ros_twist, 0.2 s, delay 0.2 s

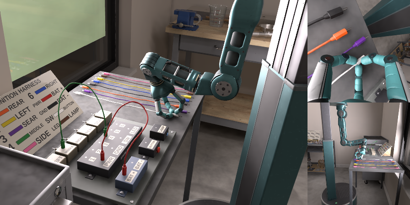R 226 -145 805, -47 20 -86, -6 96 26, 12, tips 0 -14 137, 13 8 136, -12 7 136. Base. Camera 434 888 1397, -11 -88 -46, -99 9 6

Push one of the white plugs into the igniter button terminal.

twist: {linear: {x: 0.000, y: 0.000, z: 0.000}, angular: {x: 0.00, y: 0.00, z: 0.00}}
gripper: {position: 0.000}
thumb: {thumb_x: 0.000, thumb_y: 0.013, thumb_z: -0.008}
index: {index_x: -0.027, index_y: -0.014, index_z: -0.016}
middle: {middle_x: 0.016, middle_y: -0.011, middle_z: -0.015}
cmd_vel: {linear: {x: 0.000, y: 0.000}, angular: {z: 0.00}}
